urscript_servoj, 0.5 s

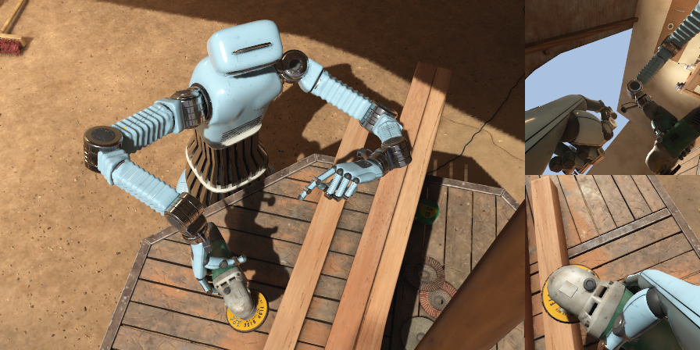R joints 138 97 -112 97 -68 70 -53, 615 -310 929, 38 81 -45, 12 -53 -84, 83, tips 16 37 128, 24 140 127, 6 133 128, -12 134 122, -28 139 105. L joints 74 48 -20 90 129 -51 -66, 614 -35 1039, 31 -68 -66, 14 72 -68, 0, tips 35 -119 86, 32 -167 127, 6 -62 69, -9 -58 63, -22 -57 57. Torso joints 182. Camera 1103 -546 2201, -46 30 -83, 53 85 1
servoj([2.4154, 1.6996, -1.9518, 1.6943, -1.1944, 1.2239, -0.9269]) # right
rq_move(59) # right
set_thumb([0.016, 0.037, 0.128]) # right
set_index([0.024, 0.140, 0.127]) # right
set_middle([0.006, 0.133, 0.128]) # right
set_ring([-0.012, 0.134, 0.122]) # right
set_little([-0.028, 0.139, 0.105]) # right
servoj([1.2943, 0.8345, -0.3461, 1.5718, 2.2577, -0.8886, -1.1487]) # left
rq_move(255) # left
set_thumb([0.035, -0.119, 0.086]) # left
set_index([0.032, -0.167, 0.127]) # left
set_middle([0.006, -0.062, 0.069]) # left
set_ring([-0.009, -0.058, 0.063]) # left
set_little([-0.022, -0.057, 0.057]) # left
set_torso([0.182])

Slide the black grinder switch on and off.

servoj([2.4465, 1.6004, -1.8618, 1.5548, -0.9931, 1.2632, -0.9485]) # right
rq_move(95) # right
set_thumb([0.016, 0.052, 0.129]) # right
set_index([0.024, 0.126, 0.129]) # right
set_middle([0.007, 0.123, 0.126]) # right
set_ring([-0.012, 0.129, 0.122]) # right
set_little([-0.028, 0.133, 0.107]) # right
servoj([1.2969, 0.7516, -0.4500, 1.6370, 2.1603, -0.7490, -1.1205]) # left
set_little([-0.021, -0.057, 0.057]) # left
set_torso([0.184])
